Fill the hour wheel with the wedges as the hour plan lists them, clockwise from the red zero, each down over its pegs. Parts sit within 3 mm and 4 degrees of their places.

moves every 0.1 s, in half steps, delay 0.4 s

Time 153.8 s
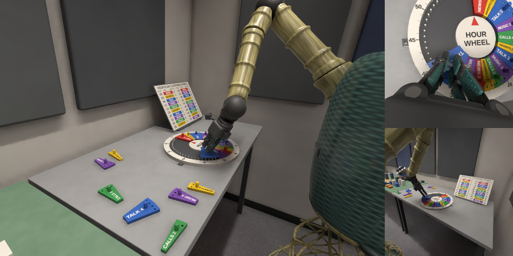C520 R525594442467587538576500565011e582447480

R503508499
R501506498
R501506498
R500504500
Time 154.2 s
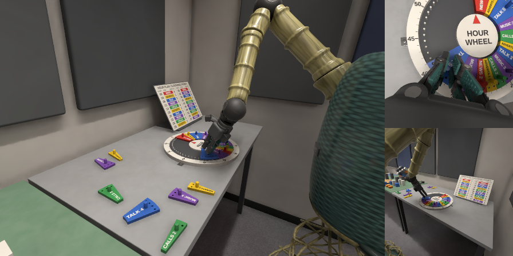C520 R525596442467586538576500565011e580449480

R500502500
hold
hold
R501500498500500500510
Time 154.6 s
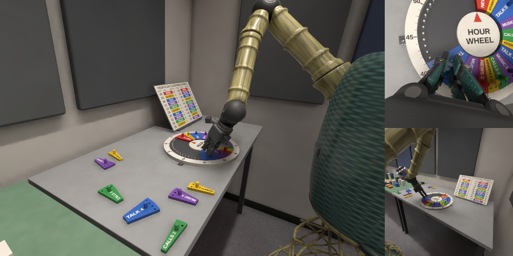C520 R525598442467586538576500565011e579450480

R501500498500500500508
R500500500
hold
R500496500
R500490500
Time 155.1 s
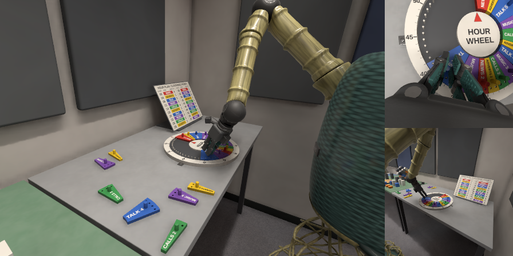C520 R525598442467586538576500565013e579450480

R499478497
R499462495498500499500
R496460484496500495509
R488472465492502493500
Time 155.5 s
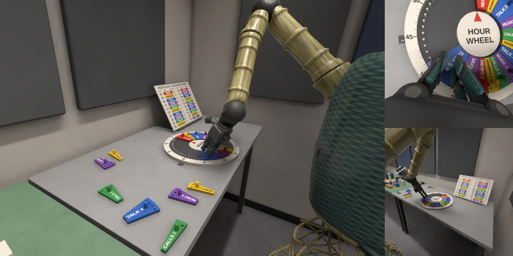C520 R525598442467586538576500565019e579450480

R477488440485504489500e487502490
R468496416480504483500e469518493
R465500405477504480500e459530495
R465500398474506480500e452542499
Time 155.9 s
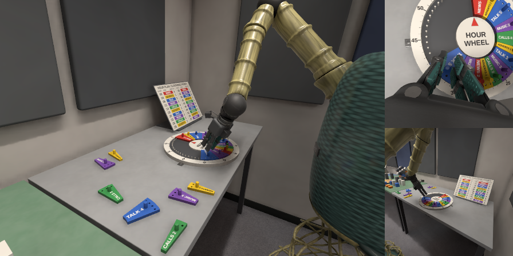C520 R524591440468587537576500565023e584445479

R464504395474506480500e448552506
R461508396473504479500e442560503
R465516405473504482500e443564502
R471526418478504487500e444562500
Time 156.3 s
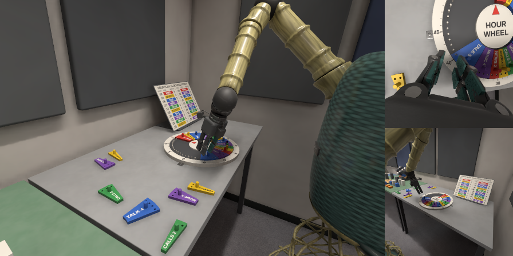C520 R518589424480595526578499563028e578448476

R479528441484504491500e456552500
R487520467490502494500
R496510486
R499504497
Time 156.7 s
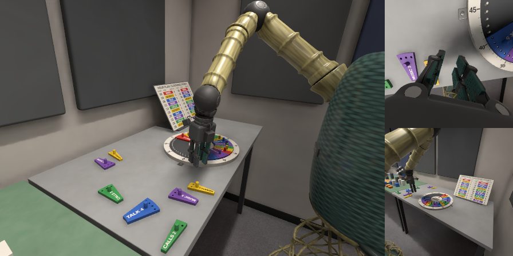C520 R511591402495600508580499560028e566460476

hold
hold
hold
R504506493
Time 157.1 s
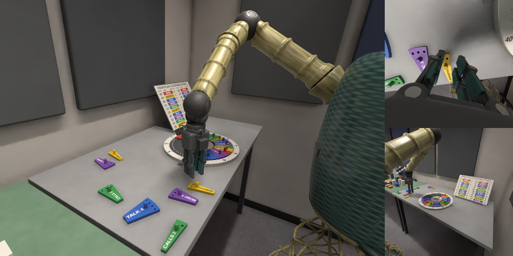C520 R508595393500600500581500558028e560467476

R507514488500498500500
R507526488
R506532490
R504528493e484514491
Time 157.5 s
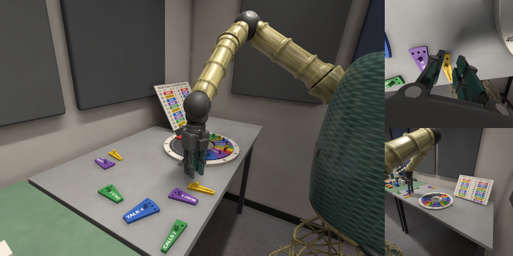C520 R507596393500600500581500558028e559467476

R501520498e489514498
R500512500
hold
hold
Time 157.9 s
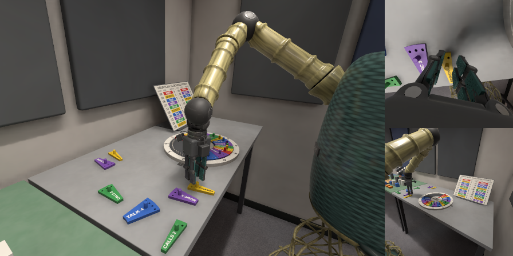C520 R509601391500600500581500559028e557469473

R500498500500500500472
hold
hold
hold
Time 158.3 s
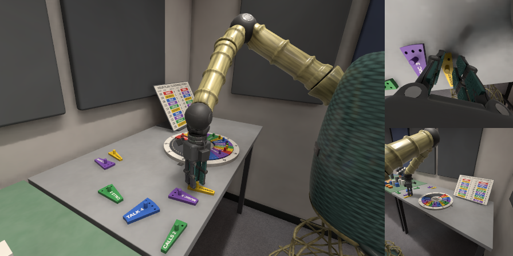C520 R509604390500600500581500559028e555471472

hold
hold
R500488500
R500474500
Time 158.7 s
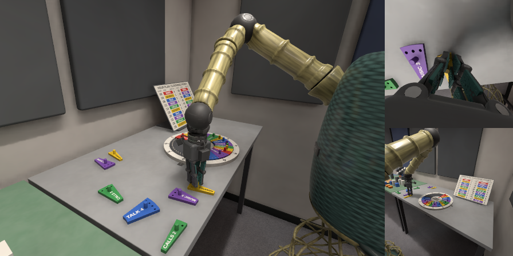C520 R509604390500600500581500559011e555471472

R500448500500498500500e522478513
R500430504500494500500e533474522
R502440517500480500500e534486534
R501464533500464500500e528504547
R503486550500446500500e525522561
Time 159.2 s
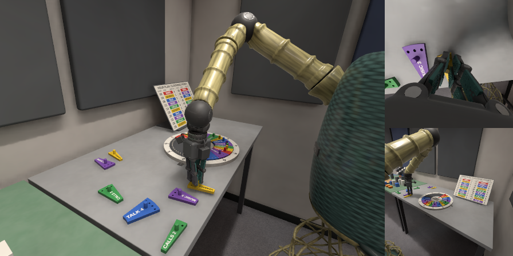C520 R509601390500600500581500559011e556469473

R502498564500432500500e527534572
R502500571500426500500e533540575
R503500574500422500500e536540572
R501500573500422500500e538538569
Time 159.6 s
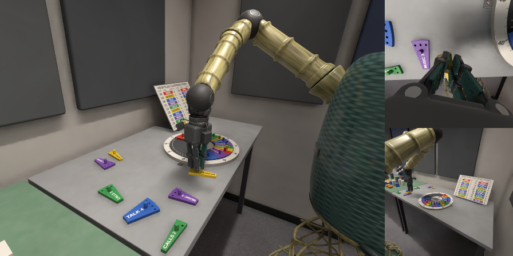C520 R509589394500600500571500571011e563466480

R502502571502422501500e539538564
R504500572502422501500e542534559
R504500572502422501500e544534559
R502500571500422500500e545534554
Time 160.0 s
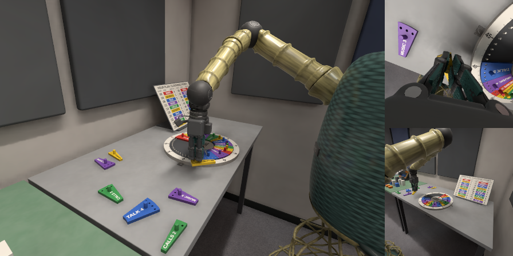C520 R510588409500600499523501597011e571474496

R503502567500426500500e542532548
R501506554500440500500e533526535
R502510540502456501500e521522524
R501522522502474501500
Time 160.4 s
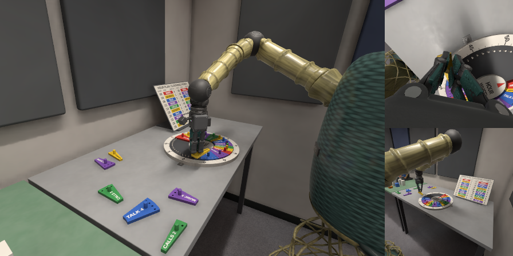C520 R510589423500600500472500596011e580482511

R500532507
R499528502500498500500
R498514499
R501504498
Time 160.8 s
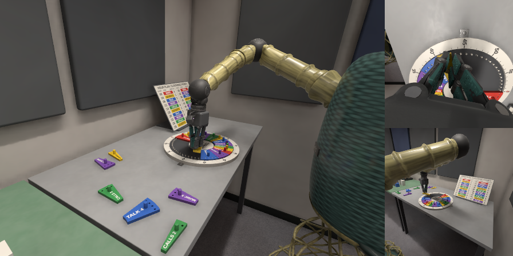C520 R511590438500600500427500568011e588489519

hold
hold
R500500500
hold
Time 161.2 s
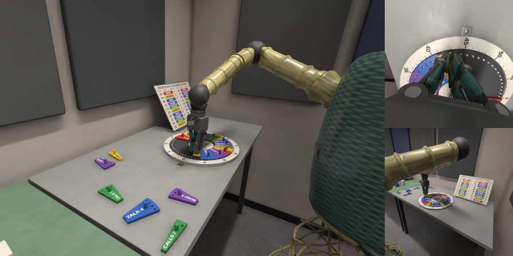C520 R511595439500600500424500565011e587491520

R498504499
R496508500500498500500
R497510498
R500510500
R503508499
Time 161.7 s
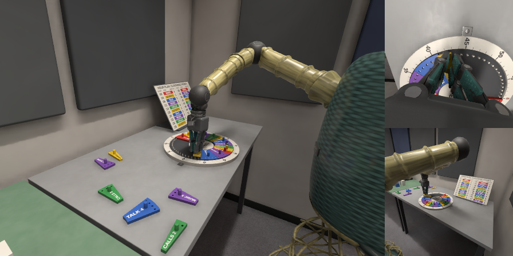C520 R511596439500600500424500565011e587491520

R503508499
R501510498
R501508498
R501506498
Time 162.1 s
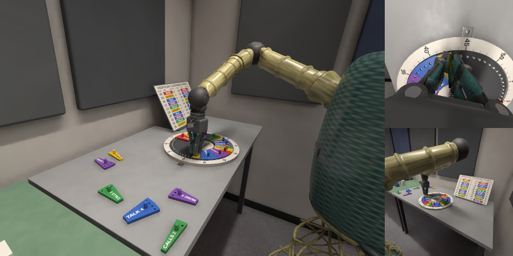C520 R510598439500600500423500564011e586492519

R500506500
R500504500
hold
R501500498500502500500
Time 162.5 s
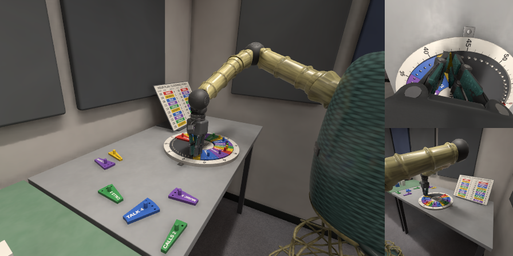C520 R511600439500600500423500564011e585493519

hold
R500500500
R500500500500500500510
R500500500500500500508
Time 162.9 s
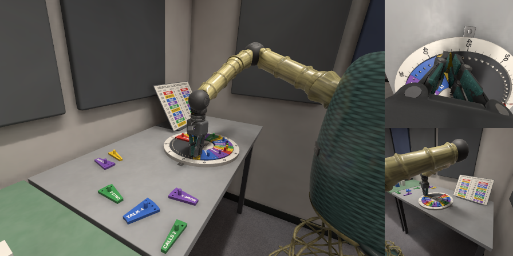C520 R511600439500600500423500564011e585493519

hold
hold
hold
R501492498
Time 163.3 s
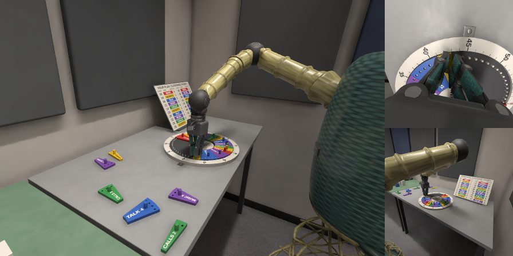C520 R511600439500600500424500565017e585493519

R499480497
R497462498
R491450495500502500509e508480495
R476458481501512498500e487482483
R456476467501522498500e462486466
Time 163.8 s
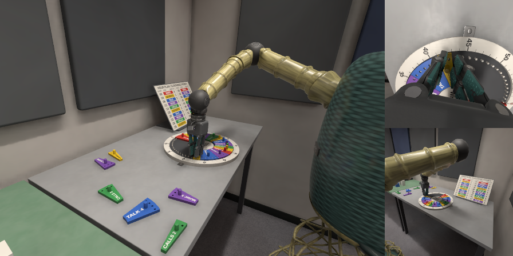C520 R511600439500600500424500565019e585492519

R431490448500534500500e436490446
R415496436500544500500e419494432
R406500431500548500500e414496422
R403502429500550500500e415500415
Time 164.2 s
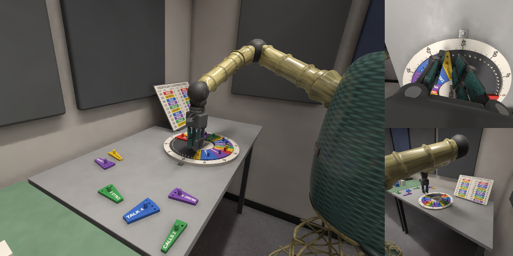C520 R508591437500600500426500568028e585488517

R404500427502550501500e421502414
R402500426501550503500e424506412
R402500426499550502500e428510409
R401502428499550502500e433512405
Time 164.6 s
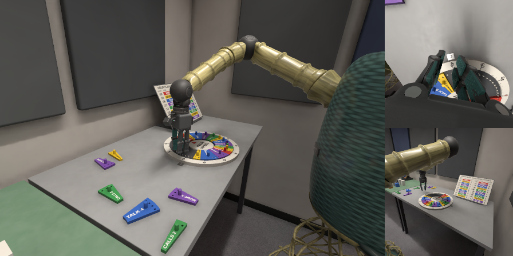C520 R491590424501600500450500587028e569487503

R402502431501550503500e435518401
R403502429502550501500e439524399
R403504429502550501500e444530398
R404510430501548503500e448536395
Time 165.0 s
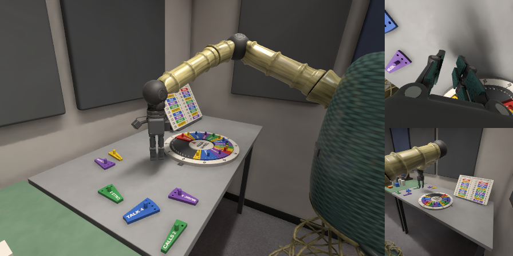C520 R470590408501600500486500599028e552488483

R417522440501542503500e455544406
R433528452501534503500
R459524471501522503500
R479514488501512503500
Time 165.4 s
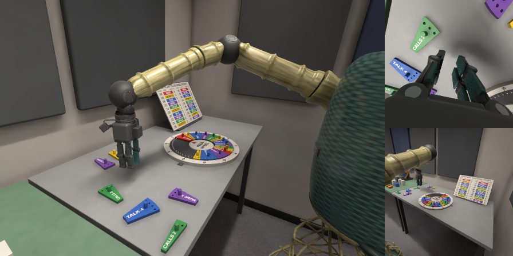C520 R448590392502600501524499597028e538494461

hold
R499500502
hold
hold
